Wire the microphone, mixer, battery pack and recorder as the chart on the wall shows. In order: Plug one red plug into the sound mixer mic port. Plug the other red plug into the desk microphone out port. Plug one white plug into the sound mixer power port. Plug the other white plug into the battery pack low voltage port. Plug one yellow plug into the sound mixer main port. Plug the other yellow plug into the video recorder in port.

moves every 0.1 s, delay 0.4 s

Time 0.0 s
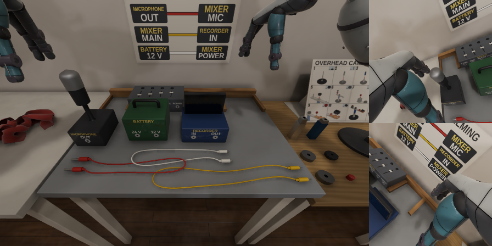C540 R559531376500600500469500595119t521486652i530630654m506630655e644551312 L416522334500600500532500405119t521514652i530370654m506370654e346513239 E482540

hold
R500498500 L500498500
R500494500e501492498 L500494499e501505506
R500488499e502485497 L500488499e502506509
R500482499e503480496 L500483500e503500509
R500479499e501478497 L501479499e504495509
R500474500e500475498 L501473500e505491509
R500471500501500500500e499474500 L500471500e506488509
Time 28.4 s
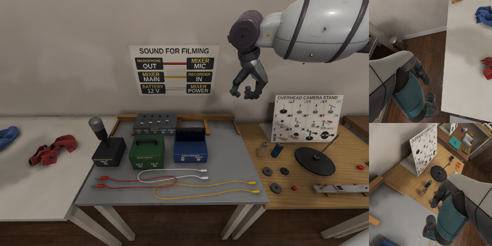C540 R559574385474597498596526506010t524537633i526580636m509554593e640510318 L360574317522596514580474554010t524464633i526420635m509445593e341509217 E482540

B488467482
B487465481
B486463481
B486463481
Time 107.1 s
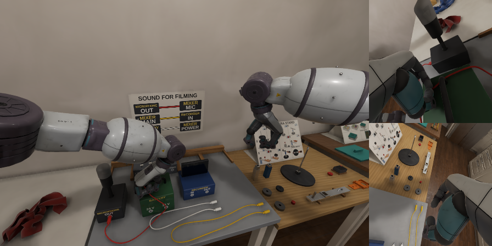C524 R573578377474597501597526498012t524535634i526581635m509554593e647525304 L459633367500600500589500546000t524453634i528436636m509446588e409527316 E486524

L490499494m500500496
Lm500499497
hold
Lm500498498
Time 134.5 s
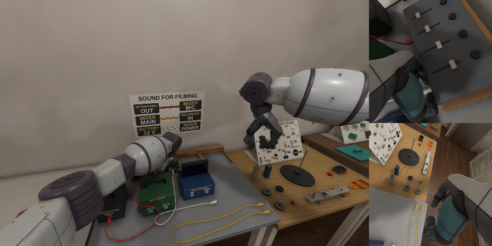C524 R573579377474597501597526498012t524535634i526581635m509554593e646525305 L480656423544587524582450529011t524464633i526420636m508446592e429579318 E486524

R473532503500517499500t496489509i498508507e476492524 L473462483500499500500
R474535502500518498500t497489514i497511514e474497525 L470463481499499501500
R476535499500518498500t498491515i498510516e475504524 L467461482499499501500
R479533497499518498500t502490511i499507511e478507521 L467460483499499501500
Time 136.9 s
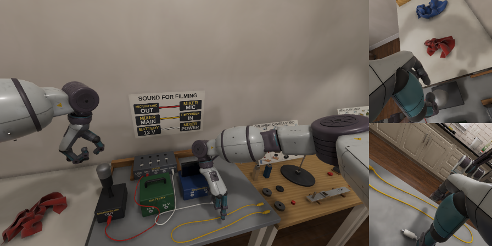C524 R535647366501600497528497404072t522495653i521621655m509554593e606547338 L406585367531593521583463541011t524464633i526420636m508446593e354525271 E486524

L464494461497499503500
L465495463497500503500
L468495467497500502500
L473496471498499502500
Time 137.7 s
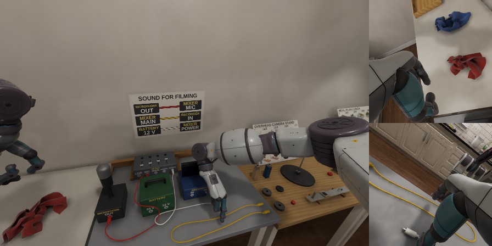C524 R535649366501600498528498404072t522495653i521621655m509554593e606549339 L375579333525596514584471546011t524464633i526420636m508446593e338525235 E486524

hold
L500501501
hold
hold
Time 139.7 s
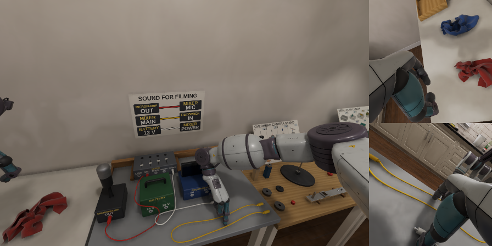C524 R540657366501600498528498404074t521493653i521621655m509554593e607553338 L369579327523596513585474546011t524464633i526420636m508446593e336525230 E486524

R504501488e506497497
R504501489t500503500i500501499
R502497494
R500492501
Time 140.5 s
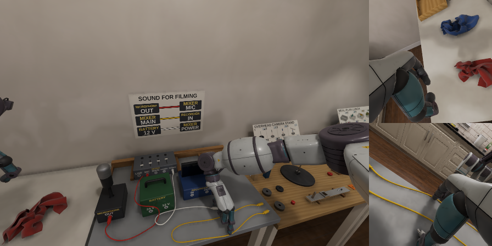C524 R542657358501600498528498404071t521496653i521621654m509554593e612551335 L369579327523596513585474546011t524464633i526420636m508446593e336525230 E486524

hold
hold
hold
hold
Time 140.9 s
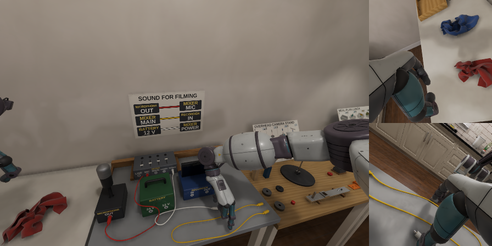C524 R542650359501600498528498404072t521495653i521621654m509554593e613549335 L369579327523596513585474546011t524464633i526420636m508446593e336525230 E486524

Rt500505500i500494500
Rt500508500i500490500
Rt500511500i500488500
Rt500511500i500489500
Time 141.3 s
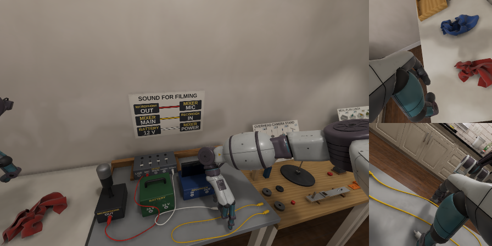C524 R542650359501600498528497404072t521495653i521621654m509554593e613549335 L369579327523596513585474546011t524464633i526420636m508446593e336525229 E486524

Rt500510499i500490495
Rt500510494i501490490
Rt502511486i502490485
Rt503511482i503491486
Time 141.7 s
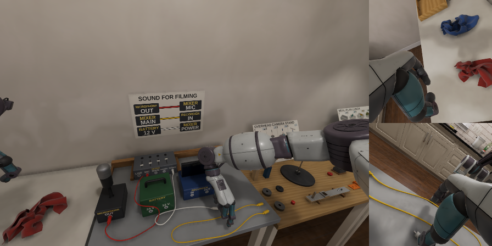C524 R542650359501600498528497404055t522506653i522608654m509554593e613549335 L369579327523596513585474546011t524464633i526420636m508446593e336525230 E486524

Ri502491491
Rt501506493i502490496
Rt499507497i501490499
Rt499510499i500495500
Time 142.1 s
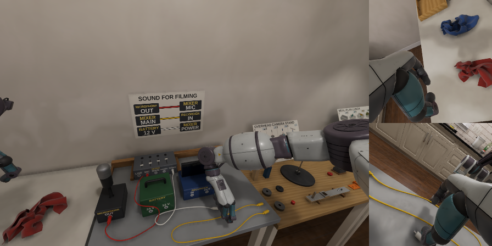C524 R542650359501600498528497404033t524521641i524594639m509554593e613549335 L369579327523596513585474546011t524464633i526420636m508446593e336525230 E486524

Ri501495500
Rt500503500i500497500
hold
Rt500501500
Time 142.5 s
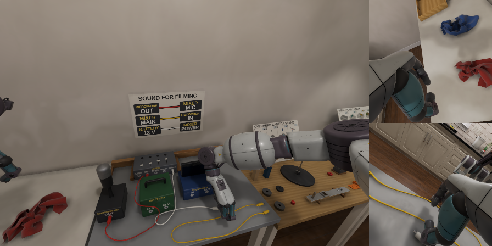C524 R542650359501600498528497404019t524529633i526583635m509554593e613549335 L369579327523596513585474546011t524464633i526420636m508446593e336525230 E486524

Rt500503500
Rt500499500
Rt501502499i501497499m500500499
Rt500501500i500501500m500500501
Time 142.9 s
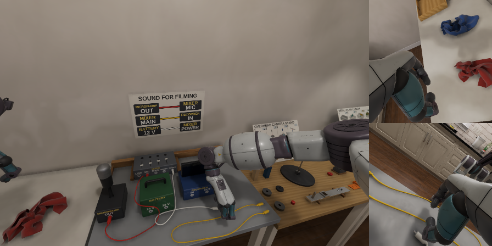C524 R542650359501600498528497404014t524533633i526580635m509554593e613549335 L369579327523596513585474546011t524464633i526420636m508446593e336525230 E486524

Rt500501500i500499500m500500499
Rt500501500i500501500m500500501
Rt500501500
Ri500501500
R499500501
R498501502500502500500
R497501503500504500500
R497501504501505500500
R497501504501505501500
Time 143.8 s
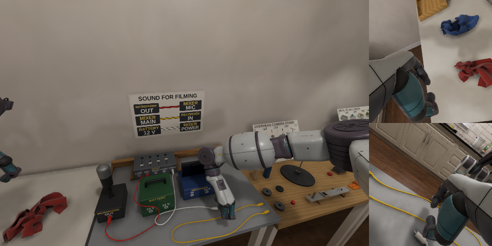C524 R542650359501600498528498404010t524536633i526580635m509554593e613549335 L369579327523596513585474546011t524464633i526420636m508446593e336525230 E486524

R497501503501505501500
R497501503501505500500
R497501504501505500500
R497502504501504500500
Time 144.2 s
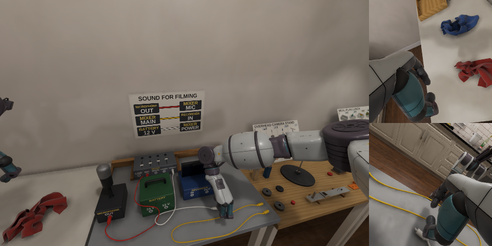C524 R541651361500600498522498402010t524536633i526580635m509554593e613549335 L369579327523596513585474546011t524464633i526420636m508446593e336525229 E486524

R497501504501504500500
R497501503500505500500
R497501503500505501500
R497501503501504501500
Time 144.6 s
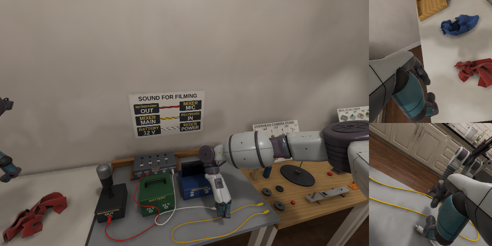C524 R539651363500600500515500401010t524536633i526580635m509554593e613550335 L369579327523596513585474546011t524464633i526420636m508446593e336525230 E486524

R497501504501504500500
R497501504501505500500
R497502504501505500500
R498501503501505500500e499498501
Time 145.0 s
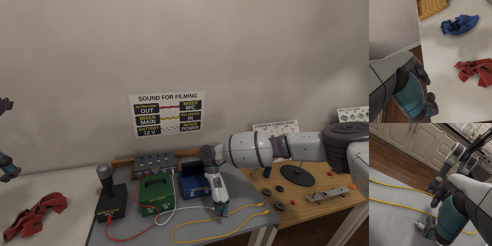C524 R538652364500600500508500400010t524536633i526580635m509554593e613551335 L369579327523596513585474546011t524464633i526420636m508446593e336525229 E486524

R497501503501504500500
R497501504501504500500
R497501504501505500500
R497501503500505501500
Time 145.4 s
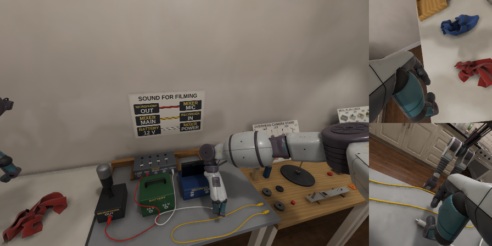C524 R537652365500600501502501400010t524536633i526580635m509554593e613551335 L369579327523596513585474546011t524464633i526420636m508446593e336525230 E486524

R497501503501505501500
R497502504501504500500
R497501504501504500500
R497501503501505500500
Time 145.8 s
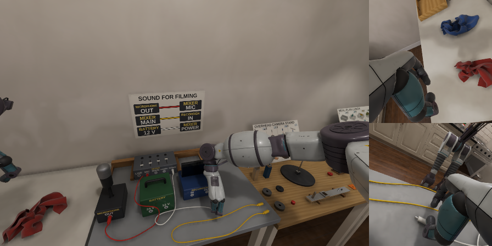C524 R536653367500600502494502400010t524536633i526580635m509554593e612551335 L369578327523596513585474546011t524464633i526420636m508446593e336525229 E486524

R497501503501505500500
R497501503500504500500
R497501504500504500500
R498501503501504500500
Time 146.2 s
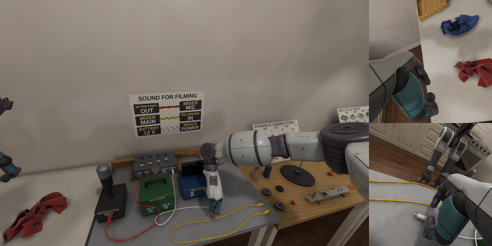C524 R534653369501600504488504401010t524536633i526580635m509554593e612551335 L369578327523596513585474546011t524464633i526420636m508446593e336525229 E486524

hold
hold
R501504499500498500500
R503508499500496500500
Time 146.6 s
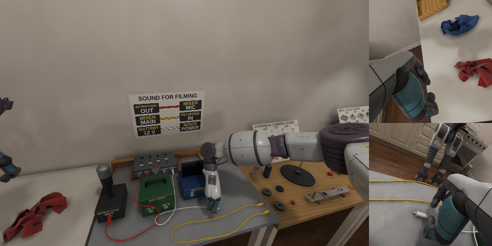C524 R533654370501600504482504402010t524536633i526580635m509554593e612552335 L369578327523596513585474546011t524464633i526420636m508446593e336525229 E486524

R504511499500495500500
R504510500500496500500
R502510500
R501510500500499500500
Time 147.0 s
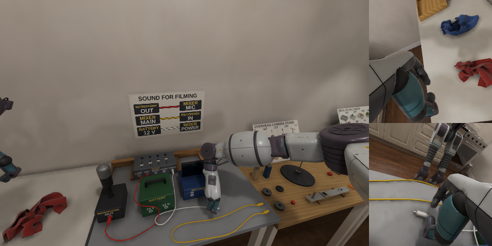C524 R534655370501600505484505401010t524536633i526580635m509554593e612552335 L369578327523596513585474546011t524464633i526420636m508446593e336525230 E486524

R500509499
R499508499
R499506500
R500505500
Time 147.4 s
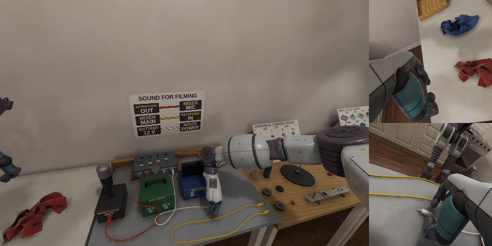C524 R535660370501600504488505401010t524536633i526580635m509554593e611554336 L369578327523596513585474546011t524464633i526420636m508446593e336525229 E486524

R500503500
R500503500
hold
Ri499501502
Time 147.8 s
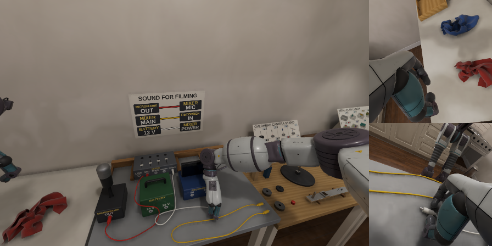C524 R535662370501600504488504401010t524536633i526580635m509554593e610556336 L369578327523596513585474546011t524464633i526420636m508446593e336525229 E486524

hold
hold
R501500501
R501498501i499502502
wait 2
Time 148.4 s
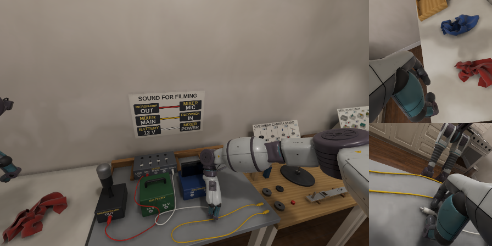C524 R534662370501600504488504401010t524536633i526579634m509554593e610556336 L369578327523596513585474546011t524464633i526420636m508446593e336525230 E486524

hold
Rt500503500i501496500
Rt500505500i501494499
Ri501494499
Ri501494499
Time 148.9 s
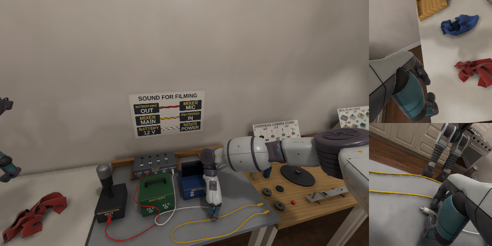C524 R535662370501600504488505401010t524536633i526580636m509554593e610556336 L369578327523596513585474546011t524464633i526420636m508446593e336525229 E486524

Rt500502500i501495500
Rt500502500i500495500
Rt500503500i500495500
Rt500504500i500495500
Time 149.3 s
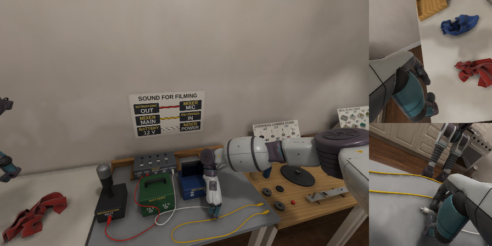C524 R535662370501600505488505401003t524541633i527574635m509554593e610556336 L369578327523596513585474546011t524464633i526420636m508446593e336525229 E486524

Rt500500499i500499499m500500499
Rt500502498i500498498m500500497
Rt501504498i501496497m500499496
Rm500499496
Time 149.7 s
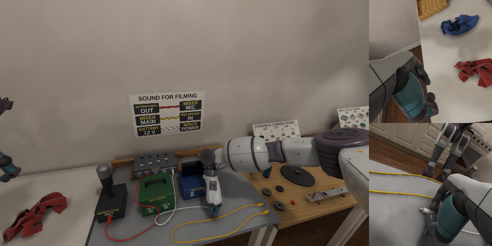C524 R535662370501600505488505401000t524543634i527569636m509554593e610556336 L369578327523596513585474546011t524464633i526420636m508446593e336525230 E486524

Rt501505499i501495498m500500496
Rm500500496
Rm500500496
Rt500504498m500500496
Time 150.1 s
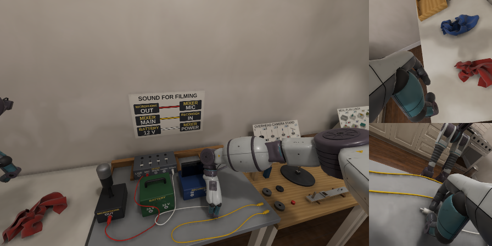C524 R535662370501600505488505401000t524543633i527569635m509554590e610556336 L369578327523596513585474546011t524464633i526420636m508446593e336525229 E486524

hold
Rm500500496
hold
Rm500501497
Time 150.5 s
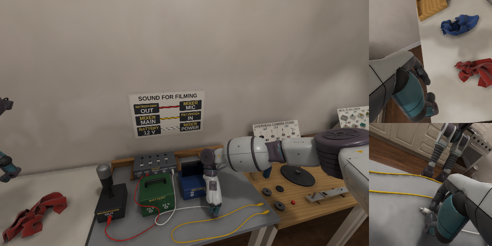C524 R535662370501600505488505401000t524544633i527569636m509554585e610556336 L369578327523596513585474546011t524464633i526420636m508446593e336525229 E486524

hold
hold
R499490499500499500500t501508497i502491495m500501500e501492500
R499481496501498500500t502513494i503487492e504487499
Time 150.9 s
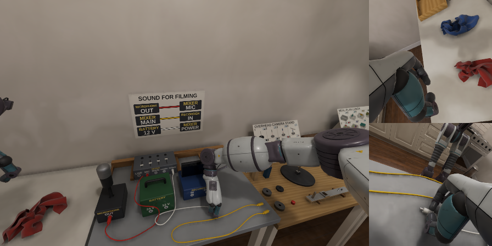C524 R535662370501600505488505401000t524543633i527569636m509554580e610556336 L369578327523596513585474546011t524464633i526420636m508446593e336525229 E486524

R496481486502493501500t502514493i503485491e507487497
R495489475502487501500t501515493m500500499e507491497
R494494469503483502500i500485491e505493498
R492497467503482502500t502515493 L501500501
R490499469503482502500 L506503508498501501500e505491513
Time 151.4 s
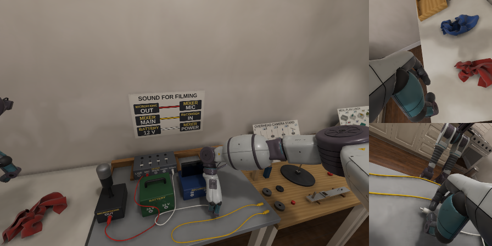C524 R534657368500600506490506401000t525544633i530568636m509556580e612552335 L369578327523596513585474546011t524464633i526420636m508446593e336525229 E486524

R489501473503482502500 L513508516495502501500e510482526
R487500479503482503500 L522509525494503501500e516473537
R484500484503481503500 L530510529493504501500e522471546
R481499490504481503500 L538507531492504501500e529468553
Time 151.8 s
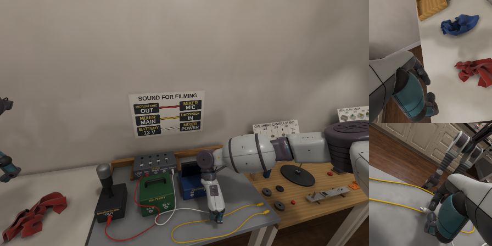C524 R532654357496599510511510401000t525544633i529569636m509555579e614549334 L369578327523596513585474546011t524464633i526420636m508446593e336525230 E486524

R479500494504482503500 L542506531491503501500e533475557
R477498499504482504500 L545503530492503502500e536481557
R476499501503482504500 L546504529492503502500e542476554
R474498505504482504500 L547502529493503502500e544479551
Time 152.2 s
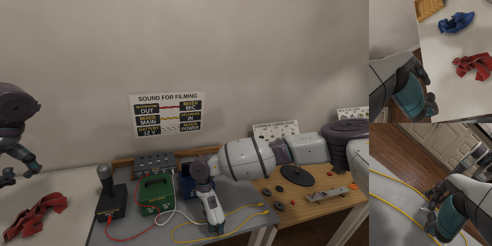C524 R524655347488598513540517410000t525545633i530568636m509555579e610548337 L379583337522597502587479544011t524464633i526420636m508446593e346512250 E486524

R474497507504482504500 L548500528493503502500e543490549
R474498506504482504500 L548503527493504501500e546492547
R475498506503482505500 L546504528493504501500e552487544
R477498504503482505500 L546508528493503501500e552493541
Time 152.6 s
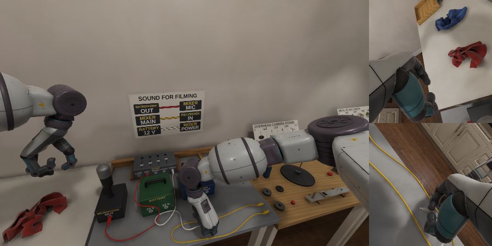C524 R514654347479597514561524425000t525545633i530568636m509555579e602547340 L398584349520597488589487543011t524464633i526420636m508446593e363503273 E486524

R479497504503482505500 L546511528494503501500
R480496502503482505500 L545516528495504501500
R481496501502482505500 L542520528496504501500
R482496499502482505500 L539527527497504501500
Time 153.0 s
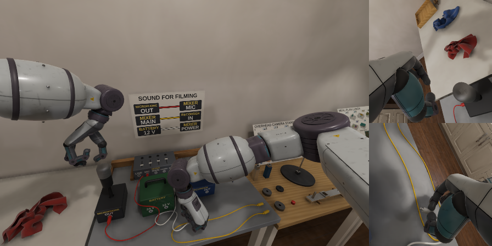C524 R503653350470594512577532445000t525545633i530568636m509555579e594547343 L418585361517596477592494539011t524464633i526420636m508446593e384499293 E486524

R484496498501482505500 L536531525497503501500
R486496497501482505500e497495501 L532536524498503501500e540527525
R487496497501482505500 L528539523500503500500e537529522
R487497497501482505500 L525542521501503500500e533531518
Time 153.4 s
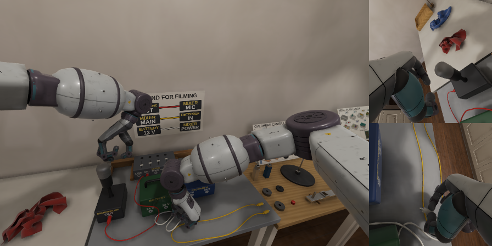C524 R494651350461592506586539468000t525545633i530568636m509555579e590546344 L436592372514594468594498535011t524464633i526420636m508446593e403508308 E486524

R487499498500484505500 L523544520501503500500e533535517
R489504502500486504500 L520543518501503500500e530535514
R491510505500489503500t503514493i501484490 L517541516501502500500e524537510
R494514507 L511536511501501500500
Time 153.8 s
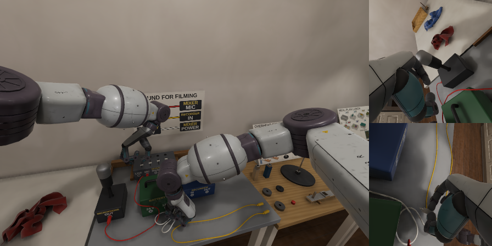C524 R488650348454589495589545492000t525545633i530568636m509555579e588544345 L449608382512593464595500531011t524464633i526420636m508446593e420521318 E486524

R496514508 L505532505
R498509505 L501524502
L499518500
L499509500
